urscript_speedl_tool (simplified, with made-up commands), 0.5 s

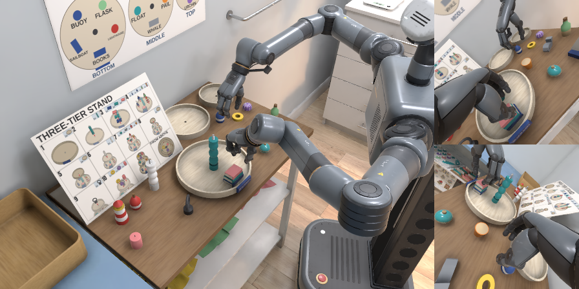R 51 877 1137, 0 100 0, -67 -1 -74, 43, tips 17 17 124, 26 77 124, 6 77 124, -13 40 67. L 77 870 894, -1 100 1, 61 1 -79, 33, tips 17 -23 123, 26 -72 124, 6 -73 124, -13 -40 66. Base. Camera 970, 0 68 74, 100 0 0

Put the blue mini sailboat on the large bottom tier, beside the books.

right: speedl(in_tool([0.000, 0.000, 0.000, 0.00, 0.00, 0.00]), a=5)
right: rq_move(142)
right: set_thumb([0.000, 0.000, 0.000])
right: set_index([0.000, 0.000, 0.000])
right: set_middle([0.000, 0.000, 0.000])
right: set_ring([0.000, 0.000, 0.000])
left: speedl(in_tool([0.187, -0.040, -0.020, 0.08, -0.11, 1.15]), a=5)
left: rq_move(161)
left: set_thumb([0.000, 0.000, 0.000])
left: set_index([0.000, 0.000, 0.000])
left: set_middle([0.000, 0.000, 0.000])
left: set_ring([0.000, 0.000, 0.000])
set_base([0.000, 0.000, 0.000])
